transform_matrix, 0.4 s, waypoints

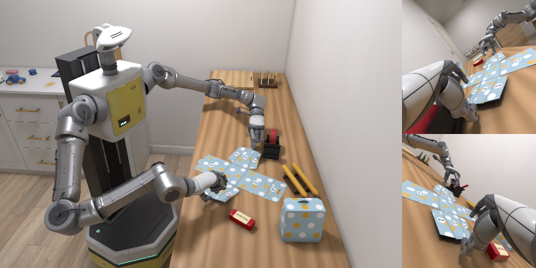R 640 -128 859, 26 43 -87, 45 74 50, 38, tips 13 14 127, 16 89 129, 7 47 80, -11 44 71. L 657 188 867, 21 -45 -87, -36 79 -50, 38, tips 13 -14 127, 16 -88 129, 7 -47 80, -11 -44 72. Base. Camera 994 -846 1643, -42 72 -55, 87 50 -1
right matrix: -0.856 0.446 0.260 0.640 0.516 0.741 0.429 -0.128 -0.001 0.502 -0.865 0.859; gripper: 0.038; thumb: 0.013 0.014 0.127; index: 0.016 0.089 0.129; middle: 0.007 0.047 0.080; ring: -0.011 0.044 0.071
left matrix: -0.911 -0.358 0.206 0.657 -0.413 0.789 -0.454 0.188 0.000 -0.498 -0.867 0.867; gripper: 0.038; thumb: 0.013 -0.014 0.127; index: 0.016 -0.088 0.129; middle: 0.007 -0.047 0.080; ring: -0.011 -0.044 0.072
base: 0.000 0.000 0.000

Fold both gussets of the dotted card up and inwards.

right matrix: -0.856 0.446 0.261 0.640 0.517 0.741 0.428 -0.119 -0.002 0.501 -0.865 0.858; gripper: 0.037
left matrix: -0.910 -0.359 0.206 0.657 -0.414 0.789 -0.454 0.178 0.001 -0.499 -0.867 0.864; gripper: 0.037; thumb: 0.014 -0.015 0.127; index: 0.016 -0.089 0.129
